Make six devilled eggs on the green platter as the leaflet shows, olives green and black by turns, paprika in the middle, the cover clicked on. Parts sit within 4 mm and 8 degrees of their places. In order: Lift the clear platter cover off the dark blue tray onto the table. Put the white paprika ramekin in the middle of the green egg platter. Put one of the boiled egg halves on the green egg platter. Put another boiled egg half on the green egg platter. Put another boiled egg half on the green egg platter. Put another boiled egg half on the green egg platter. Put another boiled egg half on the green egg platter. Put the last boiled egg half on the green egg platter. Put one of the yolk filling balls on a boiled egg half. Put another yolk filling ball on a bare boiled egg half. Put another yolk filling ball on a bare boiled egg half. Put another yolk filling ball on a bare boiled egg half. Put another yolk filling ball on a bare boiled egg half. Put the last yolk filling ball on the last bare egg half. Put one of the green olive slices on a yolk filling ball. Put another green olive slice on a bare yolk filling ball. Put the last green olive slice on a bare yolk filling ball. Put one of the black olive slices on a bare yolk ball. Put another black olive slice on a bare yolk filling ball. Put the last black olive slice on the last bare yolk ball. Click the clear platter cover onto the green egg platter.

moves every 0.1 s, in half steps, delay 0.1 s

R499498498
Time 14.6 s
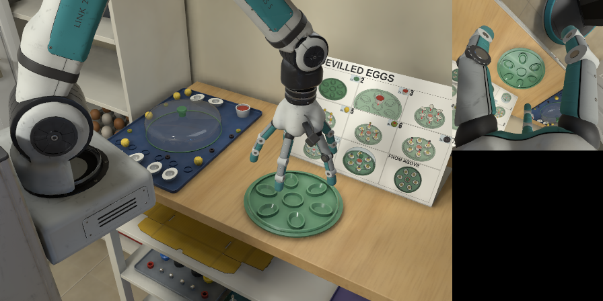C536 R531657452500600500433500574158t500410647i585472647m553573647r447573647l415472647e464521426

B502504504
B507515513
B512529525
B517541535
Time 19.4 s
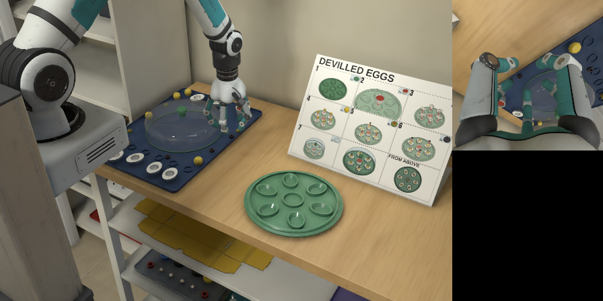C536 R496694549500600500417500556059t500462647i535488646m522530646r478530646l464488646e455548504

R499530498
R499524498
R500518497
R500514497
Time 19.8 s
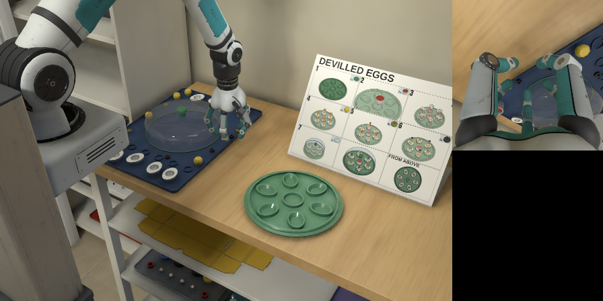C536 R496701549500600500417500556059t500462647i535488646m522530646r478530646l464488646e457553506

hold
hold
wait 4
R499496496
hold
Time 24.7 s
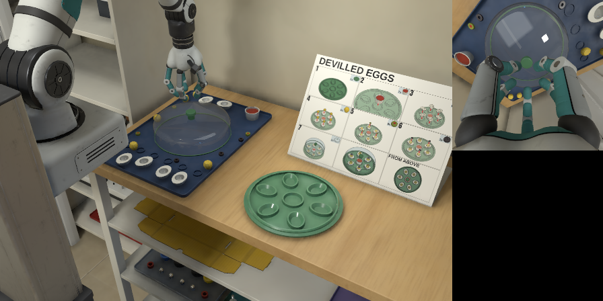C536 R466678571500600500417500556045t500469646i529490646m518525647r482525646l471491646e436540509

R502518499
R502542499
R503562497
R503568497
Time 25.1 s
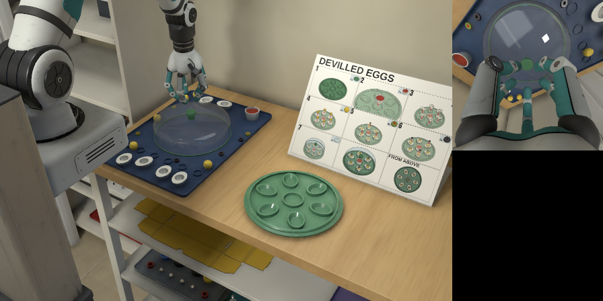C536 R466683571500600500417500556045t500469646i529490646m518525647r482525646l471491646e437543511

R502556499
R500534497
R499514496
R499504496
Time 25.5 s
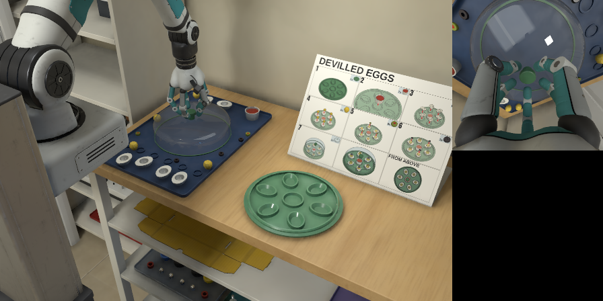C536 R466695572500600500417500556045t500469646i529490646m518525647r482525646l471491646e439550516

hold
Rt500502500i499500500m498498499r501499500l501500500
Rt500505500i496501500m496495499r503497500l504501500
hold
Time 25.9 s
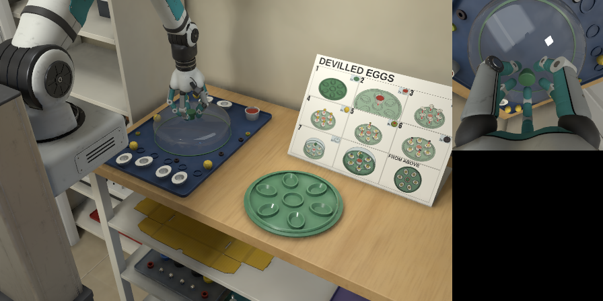C536 R466696571500600500417500556044t500470646i529491646m518524647r482524646l471491646e440551516

Rt500505500i496502500m497496500r503496500l505501500
Rt500505500i496502500m497497500r503496500l505501500
Rt500505500i496502500m497497500r503496500l505502500
Rt500505500i496501500m497496500r503496500l505502500
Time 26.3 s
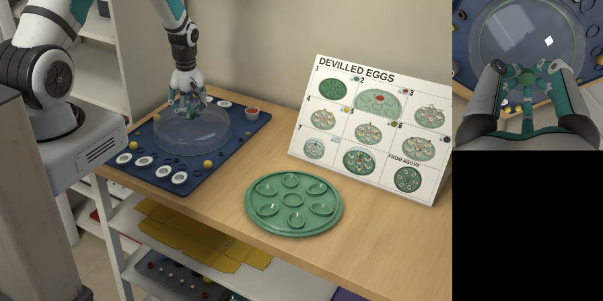C536 R466696571500600500417500556032t500476647i524492646m514519646r486520647l477492647e440551516

Rt500499500i496501500r503496500l505502500
Ri496501500m501500500r500499500l500500499
Rt500499499i495501500l500500499
Rt500506498i496501498m497496498r503496498l506502497
Rt500509497i492503496m494492496r506492496l511504496
Ri492503495r506491495l511504495
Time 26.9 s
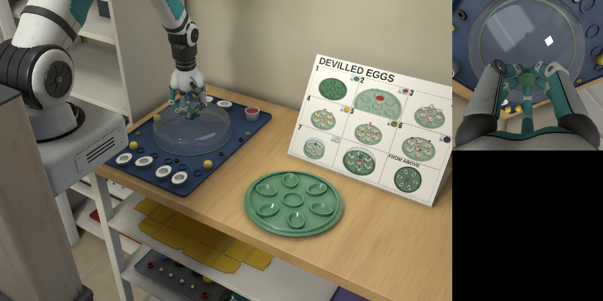C536 R466696571500600500417500556029t500477647i520493647m513517646r487518647l478493647e440551516

hold
hold
R500480497
R505460493
R528454472t500507497m494492496r506491495l511503495
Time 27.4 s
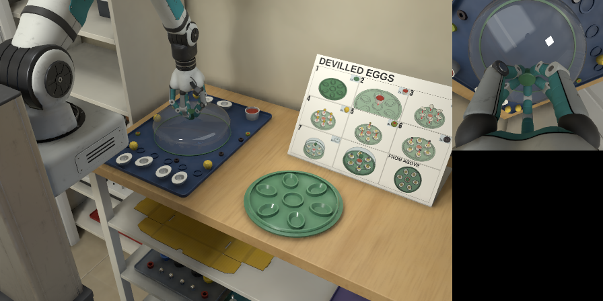C536 R466694571500600500417500556026t500479647i520494646m512516646r488517647l479493647e439550516

R554458443500504500500
R570470424500508500500t500508497i491502496m494492495
R576484419500512500500t500509496i490503495m493491494r507490494l513504494
R578494418500518500500i489503494m492490493r507489493l514504493
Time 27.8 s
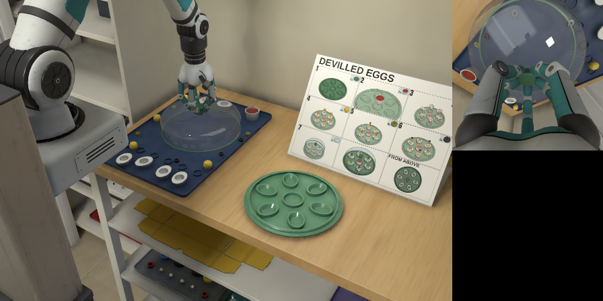C536 R476686561500600500419500558026t500479647i520494646m512516646r488517647l479493647e443543508

R579496420500522500500m492490494
R578498418500524500500t500510495r507489494
R579498417500524500500m492491494
R578498415499524498500
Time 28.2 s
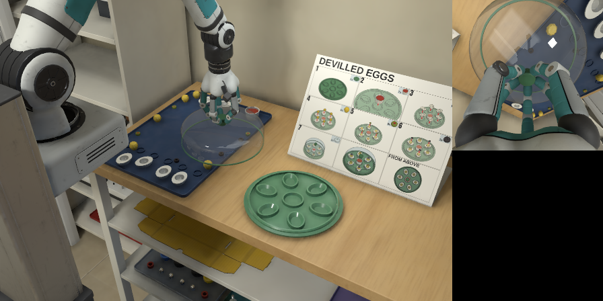C536 R491686546500600501427499569025t500479647i519494646m512516646r488517646l479493647e452541498

R576498417499526498500
R576498419500526500500
R578498418500524500500
R578498418499524498500
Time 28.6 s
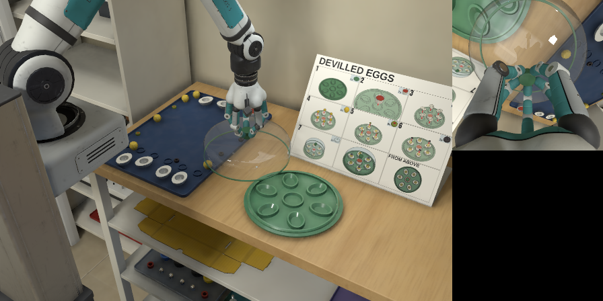C536 R510686526500600501444499583025t500479647i519494646m512516646r488517647l479493647e461541489

R578498418497526500500i490503495
R576498419499526498500
R575498418499526498500
R575498418500524500500
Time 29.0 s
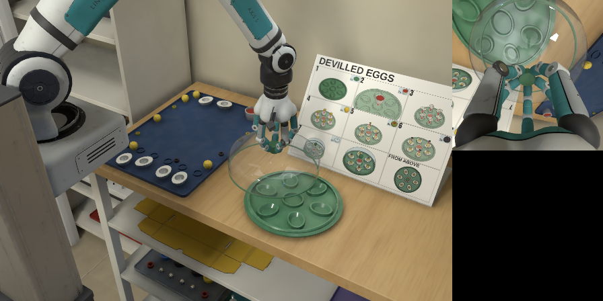C536 R525686510499600500458499591025t500479647i519494646m512516646r488517647l479493647e469544479

R578498418500524500500
R578498418499526498500
R576498419499526498500
R573498419499524498500
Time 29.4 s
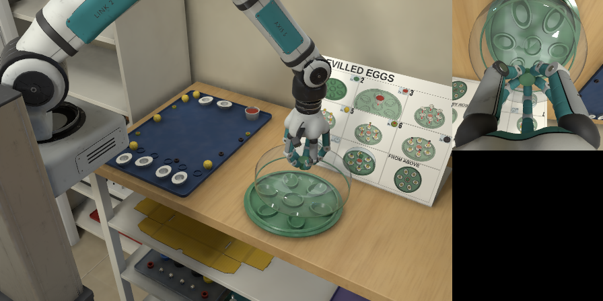C536 R544686490499600501479499598025t500479647i519494646m512516646r488517647l479493647e477549470

R575498418499524498500
R576496419499526498500i491502496m493490494
R575498421500526500500
R575500421500524500500
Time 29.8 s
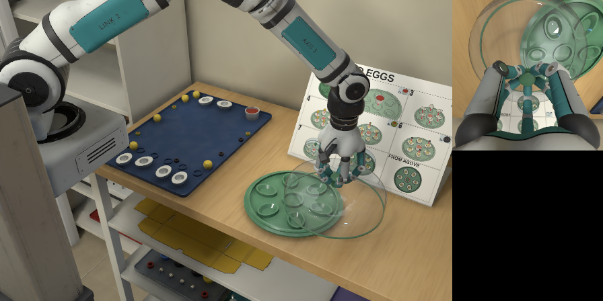C536 R561686472499600500498500600025t500479647i519494646m512516646r488517647l479493647e484557461

R576502419499522498500
R575504421499518498500
R571510423500516497500
R562524431500510497500
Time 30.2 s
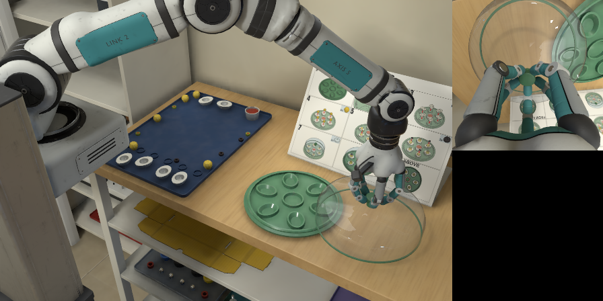C536 R578687454499600500514500599025t500479647i520494646m512516646r488517647l479493647e491571452

R551538442499506498500
R530538467
R510532490t500508496i493502496m493492495r505491495l512503494
R498516501t500503499i497501499m497497498r502497498l505501498
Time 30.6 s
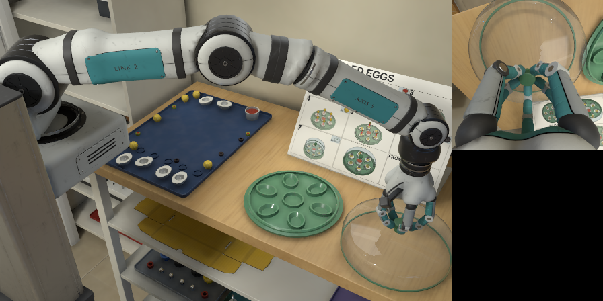C536 R589695442499600500520500598025t500479647i520493646m512516646r488517647l479493647e496591446

Rt500499500i501500500m501500500r500501500l499500500
hold
Rt500499500m501501500r500501500l499500500
Rt500499500i501499500r499501500
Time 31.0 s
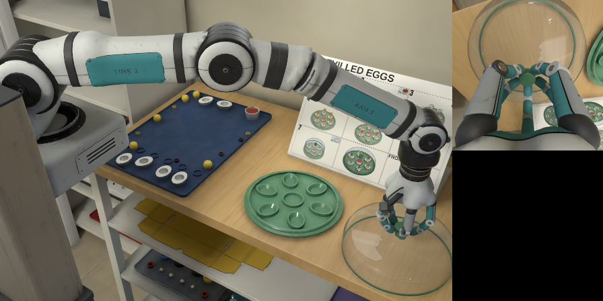C536 R589697442500600500520500598028t500477647i521493647m513517647r487518647l478493647e496593446

Rt500497500i503499500m501502500r498502500l498499500
Rt500493500i507498500m504506500r495505500l494498500
Rt500492499i508497500m505507500r495506500l491497499
R497496500t500495500i506498500m504506500l494498500
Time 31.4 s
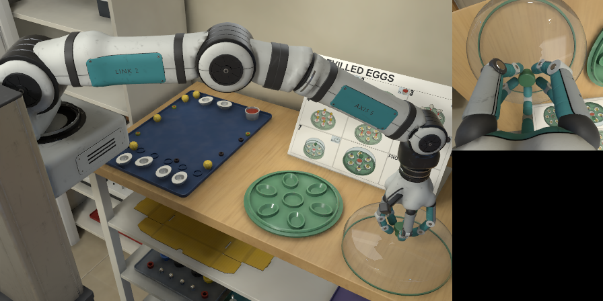C536 R589697442500600500520500598037t500472647i525492646m515520646r485521647l474492647e496593446

Rt500498500m502504500l497499500
hold
hold
Rl501500500
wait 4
R496496501
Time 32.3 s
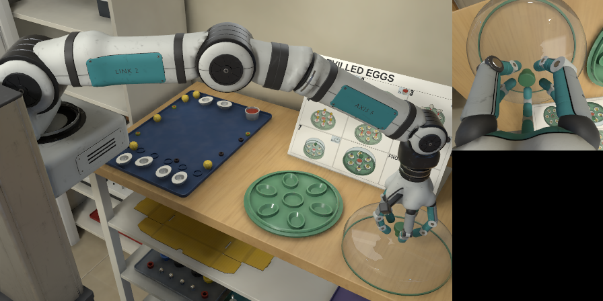C536 R589697442500600500520500598046t500469647i529490646m518525646r482525647l471490647e496593446

hold
R496496501
hold
hold
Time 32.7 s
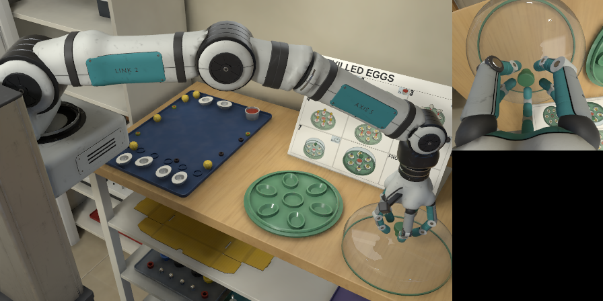C536 R589697442500600500520500598046t500469647i529490646m518525646r482525647l471490647e496593446

R497472500
R495446504t500499500i502500500m501501500r499501500l498500500
R485426523500498500500t500495500i505499500m503504500r497504500l495498500
R471420547t500493500i507498500m504506500r496505500l493498500
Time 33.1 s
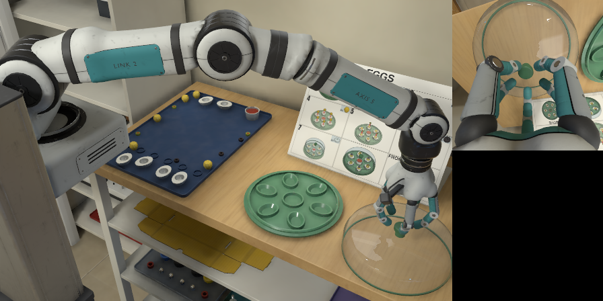C536 R588690443500600500520500598047t500468647i530490646m519525646r481526647l470490647e495588446

R462430570502494499500m503505500
R453448585503490500500
R448464592501488502500
R448472594501486502500
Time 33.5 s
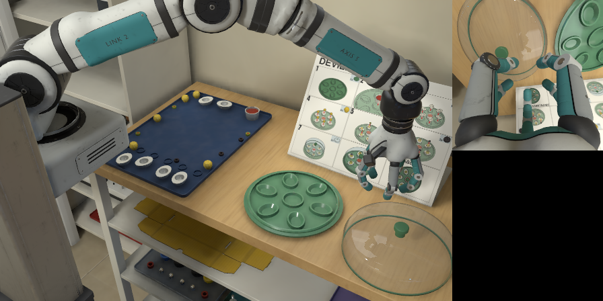C536 R580677459500600501514499599059t500462647i536488647m522531646r478530647l464488647e490569453

R449478596501484502500
R448482594503484500500
R447486596502484499500
R446488598502484499500
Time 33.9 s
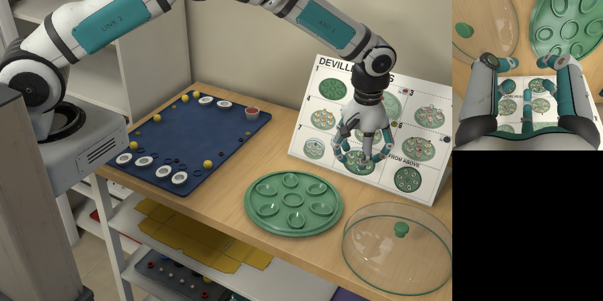C536 R570673480500600502503498600060t500462647i536488647m522531646r478530647l464488647e484558463

R448492597503484500500
R448494597503484500500
R448494597503484500500
R445496597503484500500
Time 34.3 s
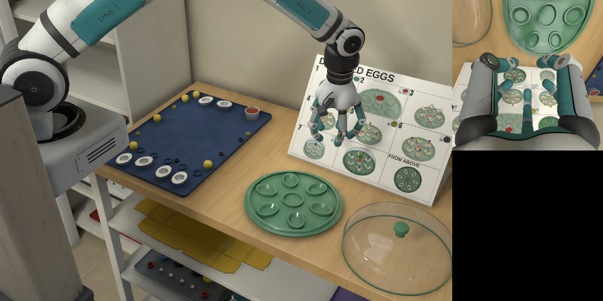C536 R559671502501600503490497599060t500462647i536488647m522531646r478530647l464488647e479552472

R448498597502484499500
R448500597502484499500
R448500597503482500500
R447502596503482500500
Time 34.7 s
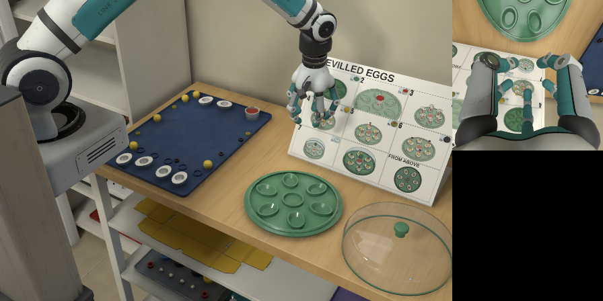C536 R548672524501600504478497598060t500462647i536488647m522531646r478530647l464488647e473550482

R448504594502484499500
R449504596502484499500
R449506596503484500500
R448510597503484500500
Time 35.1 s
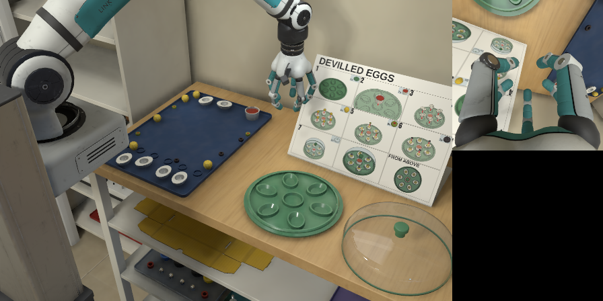C536 R539673543501600504467496594060t500462647i536488647m522531646r478530647l464488647e469552492

R449514596502484499500
R450516593502484499500
R450522593503484500500
R451528592504484499500
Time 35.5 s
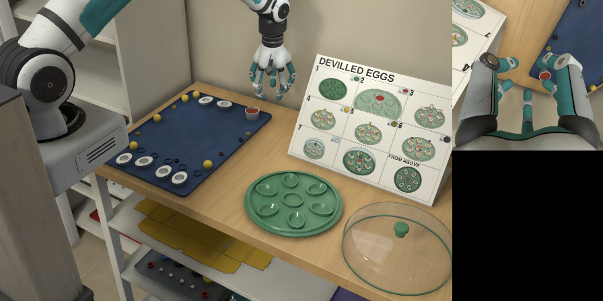C536 R528676565501600505456496590060t500462647i536488647m522531646r478530647l464488647e464558503

R451538589503486497500
R455546584502490499500
R463566569502492499500
R474580550
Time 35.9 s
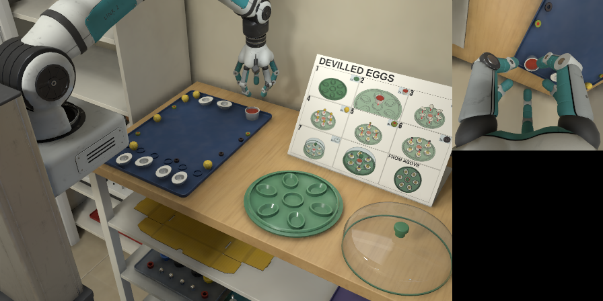C536 R517686587501600506446495584060t500462647i536488647m522531646r478530647l464488647e461569514

R486574524503498500500
R495558507
R500530497
R502508496
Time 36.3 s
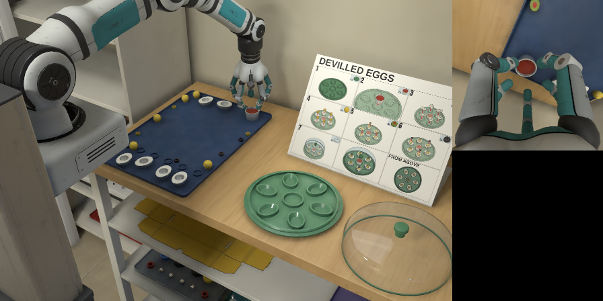C536 R514700592501600507445495583060t500462647i536488647m522531646r478530647l464488647e461583519

hold
R499498496
hold
R500502497
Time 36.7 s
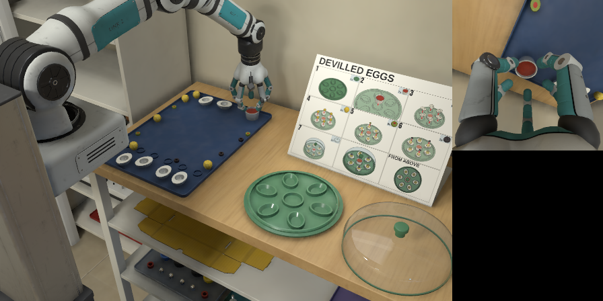C536 R514701592501600507445494583060t500462647i536488647m522531646r478530647l464488647e461584519

R502518499
R503536497
R503540497
R500532497
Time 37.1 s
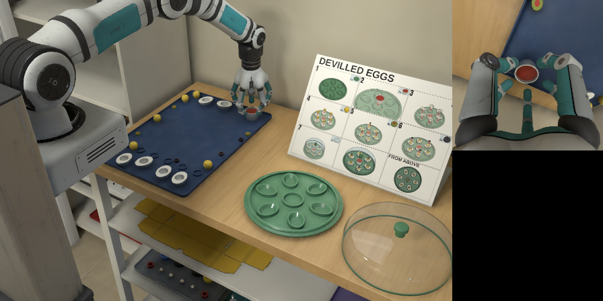C536 R514707592501600507445494583060t500462647i536488647m522531646r478530647l464488647e461588520

R499516498
hold
hold
Rt500502500i498500500m499499500r502498500l502500500
Rt500506500i495501500m497496500r504496500l505501500
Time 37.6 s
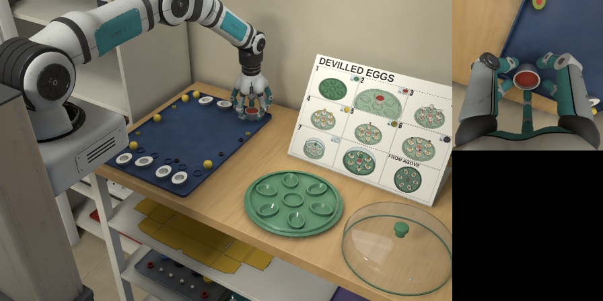C536 R514710592501600507445494583060t500462647i536488647m522531646r478530647l464488647e461592520

Rr503496500
Rt500506500i495502500m497496500r503495500l505502500
Rt500506500i495502500m497496500r503495500l505502500
Rt500506500i495502500m497496500r503495500l505502500
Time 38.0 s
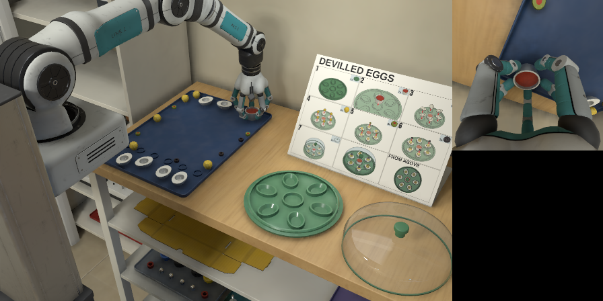C536 R514710592501600507445494583048t500468647i531490647m519527646r481526647l469490647e461592520

Rt500506500i495502500m497496500r504495500l505502500
Rt500500499i495502500m497496500r501499499l505502500
R499498496t500503499i499500500m499499500r502497499l502501499
Rt500506497i495502497m497495497r505493496l506502497
